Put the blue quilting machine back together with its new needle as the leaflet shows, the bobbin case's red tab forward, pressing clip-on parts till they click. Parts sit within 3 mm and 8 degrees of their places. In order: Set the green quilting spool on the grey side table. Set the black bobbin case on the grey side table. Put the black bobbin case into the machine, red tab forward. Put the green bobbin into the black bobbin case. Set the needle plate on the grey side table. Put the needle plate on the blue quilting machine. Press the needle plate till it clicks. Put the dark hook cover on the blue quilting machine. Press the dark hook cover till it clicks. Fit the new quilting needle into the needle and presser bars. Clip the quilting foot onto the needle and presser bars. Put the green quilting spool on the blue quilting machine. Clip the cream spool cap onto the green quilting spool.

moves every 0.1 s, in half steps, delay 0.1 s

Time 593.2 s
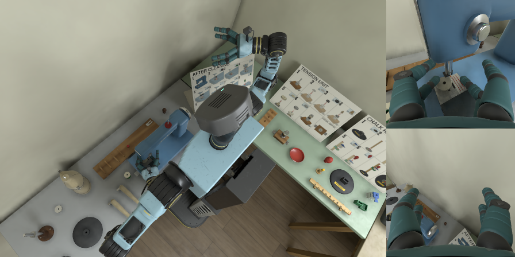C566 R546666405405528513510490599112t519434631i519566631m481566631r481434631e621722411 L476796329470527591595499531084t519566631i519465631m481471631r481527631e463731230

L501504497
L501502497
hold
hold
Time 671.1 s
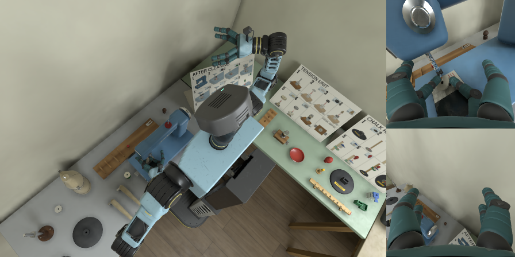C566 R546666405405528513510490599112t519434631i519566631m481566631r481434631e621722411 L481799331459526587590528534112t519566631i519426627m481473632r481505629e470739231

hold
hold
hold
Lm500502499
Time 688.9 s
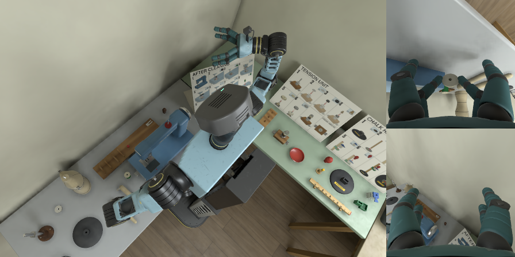C566 R546666405405528513510490599112t519434631i519566631m481566631r481434631e621722411 L497810292450586512477500403112t519566631i519434631m481477632r481522632e456744258

Lt500513493i500492496r500493498
Lt500513492i500492496
Lt500512492i500492496
Lt500511492i500492495
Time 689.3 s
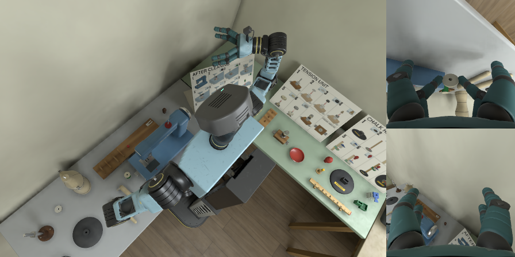C566 R546666405405528513510490599112t519434631i519566631m481566631r481434631e621722411 L497810292450586512477500403112t519580624i519425627m481477632r481522632e456744258

Lt500508494i500493495
Li500493495
hold
hold
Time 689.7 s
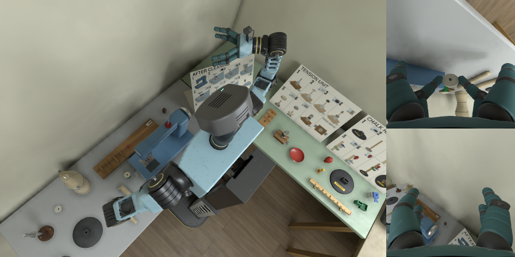C566 R546666405405528513510490599112t519434631i519566631m481566631r481434631e621722411 L497810292450586512477500403112t519592615i519416621m481477632r481522632e456744258

hold
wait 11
L501504497
L501510497499500498500e504500488
L499514498498500496500e506500483
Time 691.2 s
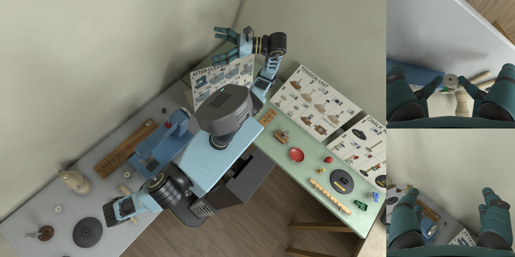C566 R546666405405528513510490599112t519434631i519566631m481566631r481434631e621722411 L497810292450586512477500403112t519592615i519414620m481477632r481522632e456744258

L499516498e506498478
L499516498500500494500
L500516500
L499516498500500494500
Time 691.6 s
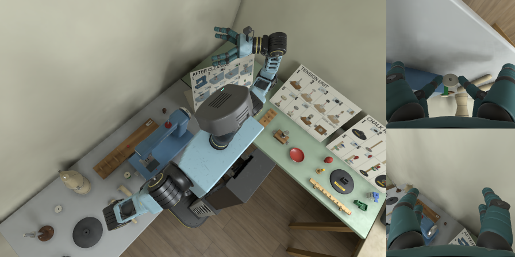C566 R546666405405528512510490599112t519434631i519566631m481566631r481434631e620722411 L497813292453587511477500403112t519592615i519414620m481477632r481522632e457743255

L499514498
L501510497
L502506499499500498500
hold
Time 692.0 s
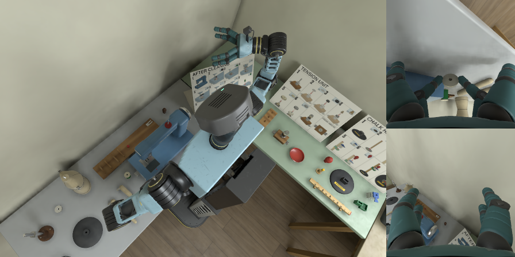C566 R546666405405528513510490599112t519434631i519566631m481566631r481434631e620722411 L497815292454588511477500403112t519592615i519414620m481477632r481522632e457743255

hold
L499500498
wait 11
L499504498
L499508498
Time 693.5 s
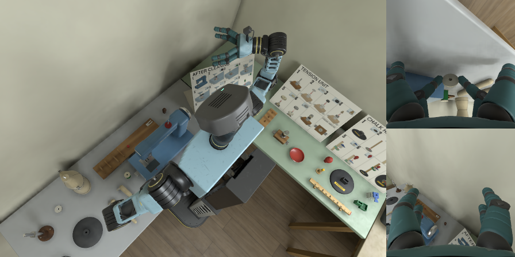C566 R546666405405528513510490599112t519434631i519566631m481566631r481434631e620722411 L497816292455588511477500403112t519592615i519414620m481477632r481522632e457743255

L500510500
L502510499
L502508499
hold
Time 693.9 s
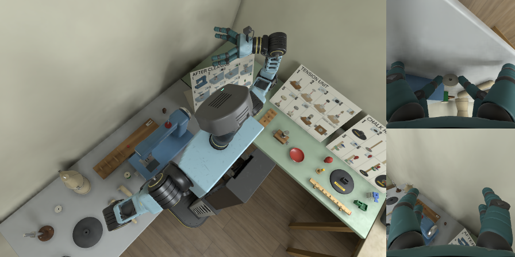C566 R546666405405528513510490599112t519434631i519566631m481566631r481434631e620722411 L497817292454588511477500403112t519592615i519414620m481477632r481522632e457743255

hold
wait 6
Li500495496m500494500r500505500
hold
Lm500494500r500506500
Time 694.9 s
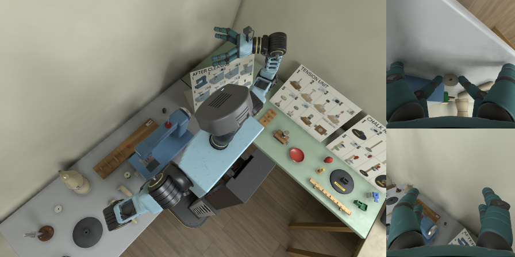C566 R546666405405528513510490599112t519434631i519566631m481566631r481434631e620722411 L497817292455588511477500403112t519592615i519411618m481474632r481525632e457744255

Li500497498m500495500r500505500
Lm500496500r500505500
Li500499499
Li500499499
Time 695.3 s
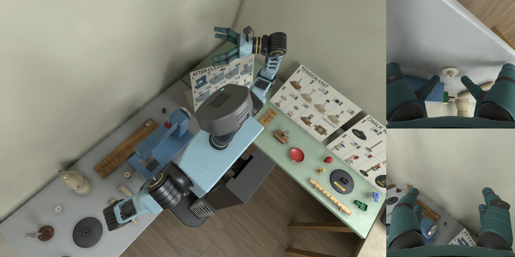C566 R546666405405528513510490599112t519434631i519566631m481566631r481434631e620722411 L497817292455588511477500403112t519592615i519408615m481469632r481531632e457744255

Li500498498
Li500498498m500500499
Li500498498
Li500498498
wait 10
L499486498i500503502
L499470498
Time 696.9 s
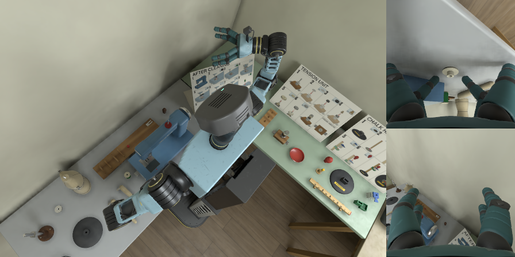C566 R546666405405528513510490599112t519434631i519566631m481566631r481434631e620722411 L497817292455588511477500403112t519592615i519405613m481469631r481531632e457744255

L499458498
L499458498i500501501
L499468498
hold
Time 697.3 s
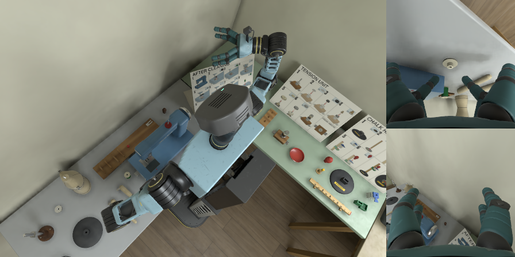C566 R546666405405528513510490599112t519434631i519566631m481566631r481434631e620722411 L497811292455589511477500403112t519592615i519408615m481469631r481531632e456742254

hold
hold
hold
Lt500495504i500505504m500508500r500492500
Lt500485511i500515511m500511500r500489500
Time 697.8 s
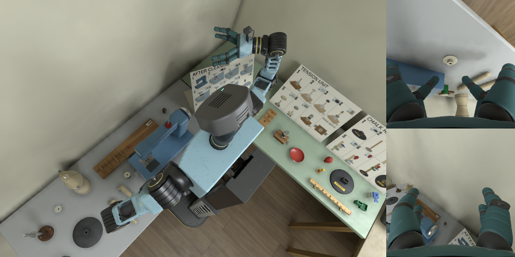C566 R546666405405528513510490599112t519434631i519566631m481566631r481434631e620722411 L497810292455588511477500403112t519591616i519409616m481470631r481530632e456742254

Lt500476515i500517512
Lt500479512i500518511
Lt500487506i500516508
hold
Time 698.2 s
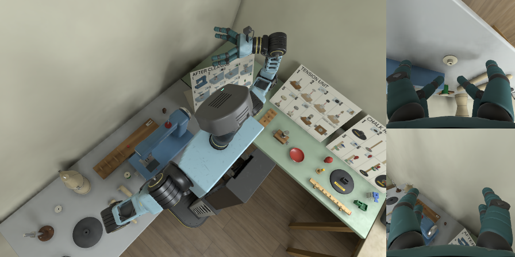C566 R546666405405528513510490599112t519434631i519566631m481566631r481434631e620722411 L497810292455588511477500403112t519568631i519428628m481480631r481520631e456742254

hold
hold
hold
L497502497499494492500
L493502492498488484500
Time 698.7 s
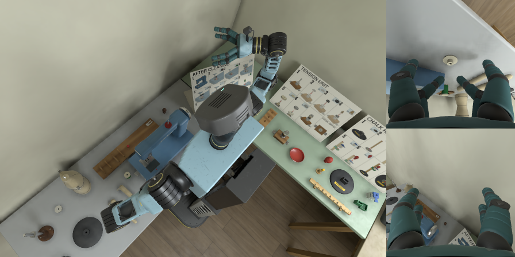C566 R546666405405528513510490599112t519434631i519566631m481566631r481434631e620722411 L497810292455588511477500403112t519566631i519434631m481480631r481520631e456741253

L487504490496482474500
L484506487495478465500
L484506487495474461500
L483504485497472460500
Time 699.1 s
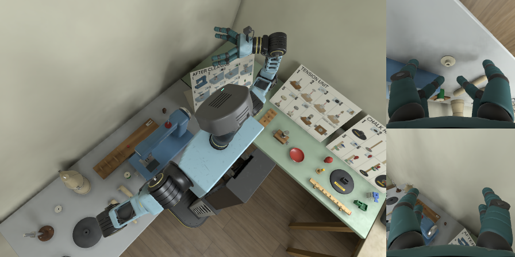C566 R546666405405528512510490599112t519434631i519566631m481566631r481434631e620722411 L496811290467594504486500401112t519566631i519434631m481480631r481520631e452734248

L486502486499472460500
L487502488499470461500
L489500489501470461500
L491500489503470460500
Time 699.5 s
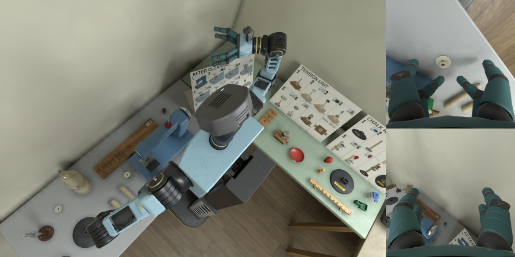C566 R546666405405528512510490599112t519434631i519566631m481566631r481434631e620722411 L494812288485599500500500400112t519566631i519434631m481480631r481520631e450726242

L494500490506470461500
L495498489506468463500
L498498490507466465500
L499496492509466464500
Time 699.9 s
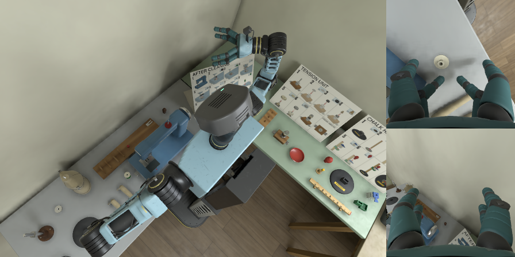C566 R546666405405528512510490599112t519434631i519566631m481566631r481434631e620722411 L493812287507600501517500401112t519566631i519434631m481480631r481520631e449716235

L501494493510466466500
L504494494512464467500
L507492495513464469500
L509492496514462471500
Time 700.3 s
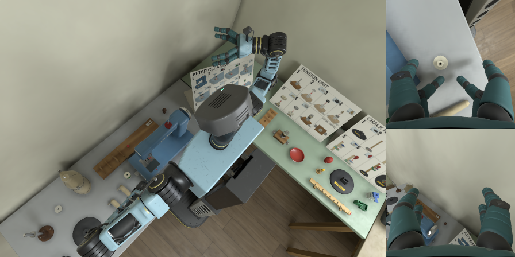C566 R546666405405528512510490599112t519434631i519566631m481566631r481434631e620722411 L494811286525597508535499406112t519566631i519434631m481480631r481520631e451709230

L512490497515462474500
L514488498516462476500
L516486502518460475500
L515484505519460477500
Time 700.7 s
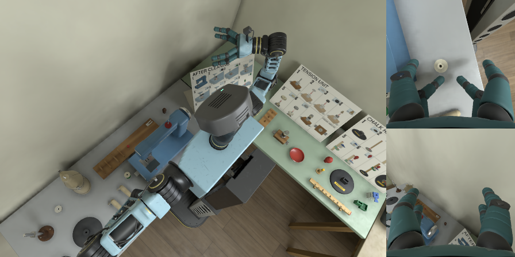C566 R546666405405528512510490599112t519434631i519566631m481566631r481434631e620722411 L496809286536591522554499416112t519566631i519434631m481480631r481520631e454704226

L514482507520458479500
L513480510518458482500
L513480512519458484500
L511480517519458484500
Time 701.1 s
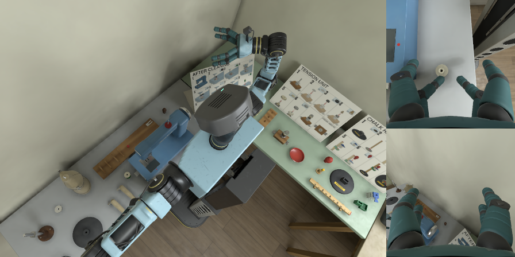C566 R546666405405528513510490599112t519434631i519566631m481566631r481434631e620722411 L498806287539583540572500430112t519566631i519434631m481480631r481520631e456700224

L506480521520458485500
L503478524521458487500
L500478526521458489500
L495478530521456489500
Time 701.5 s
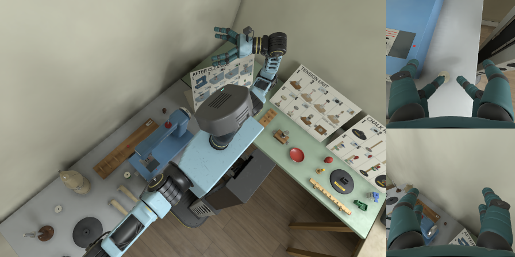C566 R546666405405528513510490599112t519434631i519566631m481566631r481434631e620722411 L499802291533574559587499451112t519566631i519434631m481480631r481520631e457699223

L490480534522456491500
L486482536523456493500
L479484539524456495500
L476484542522456495500
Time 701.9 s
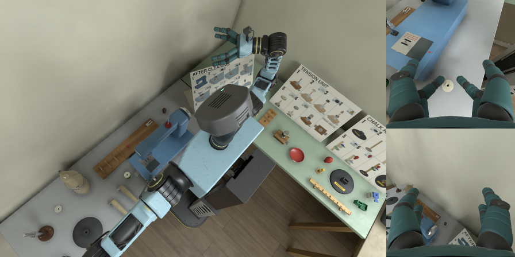C566 R546666405405528513510490599112t519434631i519566631m481566631r481434631e620722411 L497799297521564574596499473112t519566631i519434631m481480631r481520631e456702224

L471488544523456497500e497540510
L465490547522454500500e501546508
L461492548522454500500
L458494550520454502500
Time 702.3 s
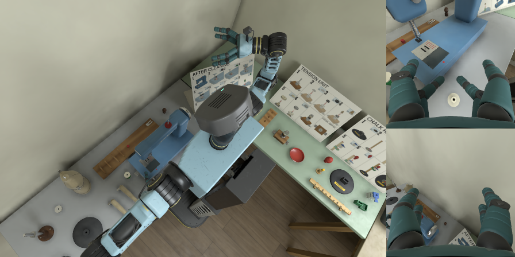C566 R546666405405528513510490599112t519434631i519566631m481566631r481434631e621722411 L493797304505556583600499494112t519566631i519434631m481480631r481520631e455707225

L454496551520456502500
L453498549519458503500
L457500543517464504500
L465500536512470504500
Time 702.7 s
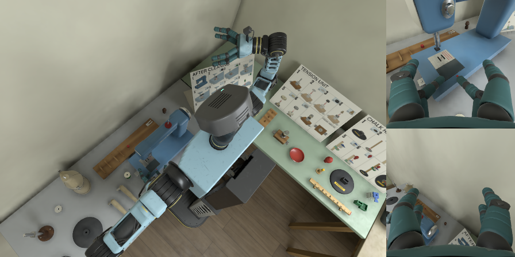C566 R546666405405528513510490599112t519434631i519566631m481566631r481434631e621722411 L484796313482545587598499521112t519566631i519434631m481480631r481520631e456717228

L477500524
L490500513505490502500
L495500504503496501500
L500500500
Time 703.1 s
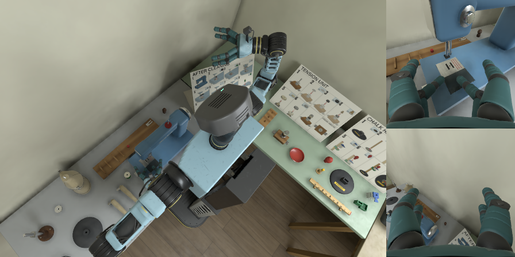C566 R546666405405528513510490599112t519434631i519566631m481566631r481434631e621722411 L480796317472541587595500531112t519566631i519434631m481480631r481520631e457721229

hold
hold
hold
hold
hold
L500500500
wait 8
Lm500505500r500495499
hold
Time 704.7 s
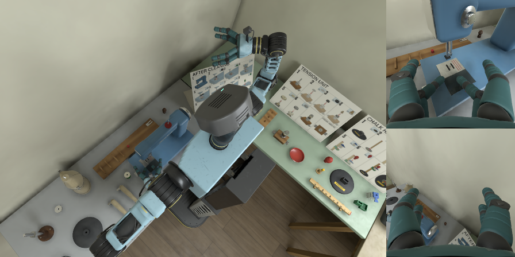C566 R546666405405528513510490599112t519434631i519566631m481566631r481434631e621722411 L480796317471540587595499531112t519566631i519434631m481480631r481520631e457721230

Lm500504500r500496500
Lr500498500
hold
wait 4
L498502512503500501500
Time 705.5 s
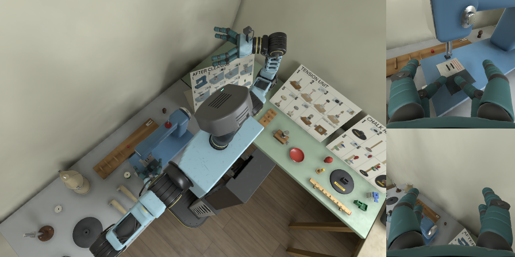C566 R546666405405528513510490599112t519434631i519566631m481566631r481434631e621722411 L480796317471540587595499531112t519566631i519434631m481485631r481516631e457721230

L495506524505500502500
L490508534507500501500
L486510536508500503500
L486510536508500503500
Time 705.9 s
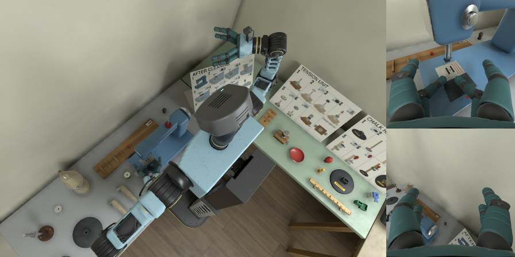C566 R546666405405528513510490599112t519434631i519566631m481566631r481434631e621722411 L479797322471537588595499531112t519566631i519434631m481485631r481516631e457725231

L488510535508500503500
L491508530
L494508522
L495508513
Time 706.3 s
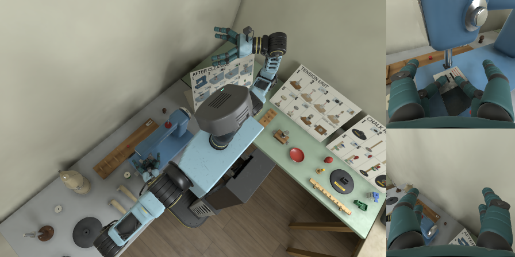C566 R546666405405528513510490599112t519434631i519566631m481566631r481434631e621722411 L477799327471534589595500531112t519566631i519434631m481485631r481516631e457729234

L496508510
L497508510
L497508510
hold
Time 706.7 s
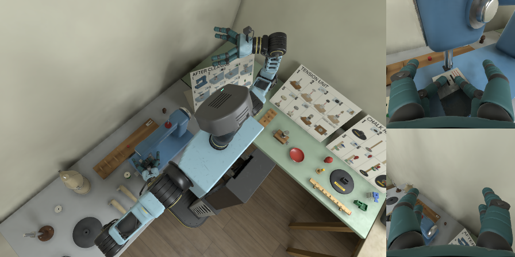C566 R546666405405528513510490599112t519434631i519566631m481566631r481434631e621722411 L476800328471534589595500531112t519566631i519434631m481485631r481516631e457730235

hold
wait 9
L499502498
L498502496
L498502496
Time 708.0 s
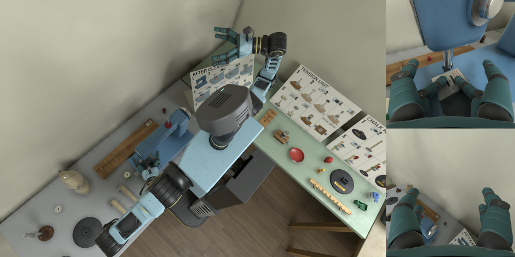C566 R546666405405528513510490599112t519434631i519566631m481566631r481434631e621722411 L476801329471534589595500531112t519566631i519434631m481485631r481516631e457730235

hold
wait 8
Lm500503500r500497500
hold
Lr500497500
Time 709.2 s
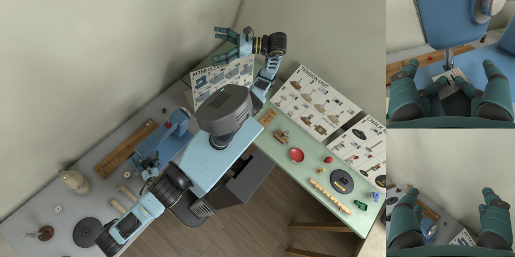C566 R546666405405528513510490599112t519434631i519566631m481566631r481434631e621722411 L476801329471534589595500531112t519566631i519434631m481486631r481514631e457730235

Lm500503499r500496499
Lm500504499r500496499
Lr500496499
Lr500496499
Lm500503499
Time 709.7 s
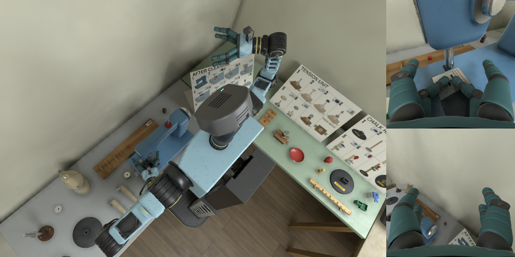C566 R546666405405528513510490599112t519434631i519566631m481566631r481434631e621722411 L476801329471534589595500531112t519566631i519434631m481490630r481510630e457730235

Lm500503499r500497499
Lr500497499
Lm500503500r500497499
Lm500502500r500497499
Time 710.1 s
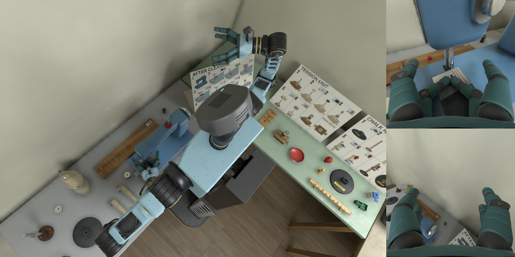C566 R546666405405528513510490599112t519434631i519566631m481566631r481434631e621722411 L476801329471534589595500531112t519566631i519434631m481492630r481508630e457730235

Lr500497499
Lm500503499
Lm500504499
Lr500497499
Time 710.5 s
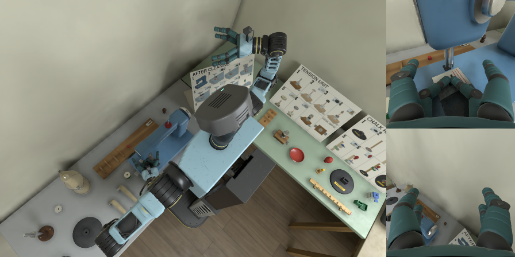C566 R546666405405528513510490599112t519434631i519566631m481566631r481434631e621722411 L476801329471534589595500531112t519566631i519434631m481492630r481507630e457730235

Lm500505498
hold
hold
hold
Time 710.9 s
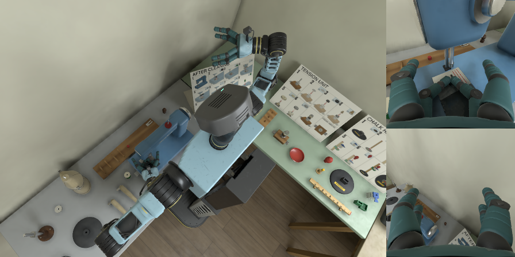C566 R546666405405528513510490599112t519434631i519566631m481566631r481434631e621722411 L476801329471534589595500531112t519566631i519434631m481493630r481507630e457730235

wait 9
Lm500498500r500502500
hold
hold
Lm500498500r500502500
hold
Lm500498501r500501501
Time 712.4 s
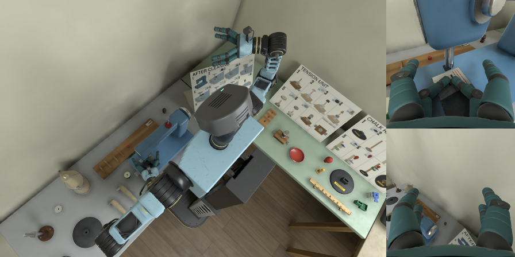C566 R546666405405528513510490599112t519434631i519566631m481566631r481434631e621722411 L476801329471534589595500531112t519566631i519434631m481491630r481509630e457730235

Lr500501501
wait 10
L500500500
hold
L501500502
hold
L500500500
